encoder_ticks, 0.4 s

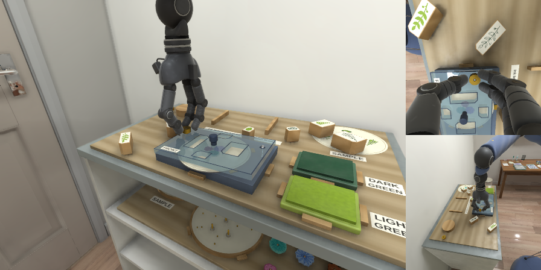R joints 112 44 -116 117 -74 9 162, 680 -237 73, 0 1 -100, 100 -2 0, 20, tips 0 -22 175, 15 18 177, -15 23 177. Torso joints 612. Camera 321 -587 276, 70 57 -43, 61 -79 -5
3322,2546,734,3379,1209,2153,3892,20,0,-22,175,15,18,177,-15,23,177,612

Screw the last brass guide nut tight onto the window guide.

3373,2506,691,3359,1241,2197,3786,34,0,-28,176,15,28,178,-15,27,177,612
